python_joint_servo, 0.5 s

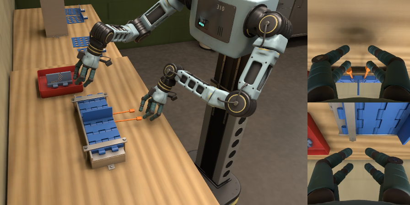R joints 34 28 -31 96 22 -91 -48, 590 -234 174, 46 -10 -88, 23 97 0, 24, tips 19 -20 131, 19 20 131, -19 20 131, -19 -20 131. L joints 29 15 -79 104 4 -82 -23, 382 -46 40, 49 -12 -86, 24 97 0, 35, tips 19 26 131, 19 -26 131, -19 -25 131, -19 25 131. Torso joints 839. Base. Camera 951 761 836, -48 -64 -60, -82 57 5
right.servo_j([0.602, 0.483, -0.534, 1.683, 0.384, -1.589, -0.841])
right.gripper.move(0.024)
right.move_thumb(0.019, -0.020, 0.131)
right.move_index(0.019, 0.020, 0.131)
right.move_middle(-0.019, 0.020, 0.131)
right.move_ring(-0.019, -0.020, 0.131)
left.servo_j([0.513, 0.264, -1.386, 1.816, 0.066, -1.434, -0.395])
left.gripper.move(0.035)
left.move_thumb(0.019, 0.026, 0.131)
left.move_index(0.019, -0.026, 0.131)
left.move_middle(-0.019, -0.025, 0.131)
left.move_ring(-0.019, 0.025, 0.131)
torso.move(0.839)
base.move(0.000, 0.000, 0.000)

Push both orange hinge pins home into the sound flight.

right.servo_j([0.602, 0.483, -0.534, 1.683, 0.384, -1.588, -0.842])
left.servo_j([0.542, 0.232, -1.361, 1.755, 0.106, -1.418, -0.427])
left.move_middle(-0.019, -0.026, 0.131)
left.move_ring(-0.019, 0.025, 0.130)
